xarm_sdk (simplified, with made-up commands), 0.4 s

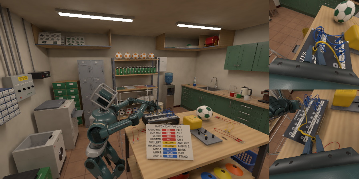R 539 264 273, 46 55 -70, 76 -65 -1, 12. L 696 585 175, 73 40 -56, 48 -88 0, 13. Base. Camera 390 -1006 862, -5 97 -23, 100 5 -1
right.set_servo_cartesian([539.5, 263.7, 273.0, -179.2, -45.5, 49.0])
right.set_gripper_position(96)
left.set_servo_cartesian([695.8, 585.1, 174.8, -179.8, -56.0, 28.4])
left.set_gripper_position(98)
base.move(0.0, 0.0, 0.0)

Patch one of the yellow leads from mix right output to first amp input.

right.set_servo_cartesian([539.4, 263.7, 273.1, -179.2, -45.5, 49.0])
right.set_gripper_position(0)
left.set_servo_cartesian([697.9, 582.7, 159.6, -180.7, -56.9, 29.1])
left.set_gripper_position(1)
base.move(-0.1, -0.2, 0.0)
